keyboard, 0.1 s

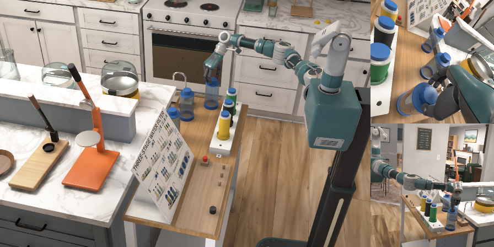R 167 1148 1920, 0 100 0, -72 0 -70, 45, tips 15 17 124, 24 77 126, 6 77 125, -10 40 66, -21 39 60. Base. Camera 2185, 1 60 80, 100 -2 0

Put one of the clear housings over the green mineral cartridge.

> f1 x8 index 0 -1 0 middle 0 -1 0
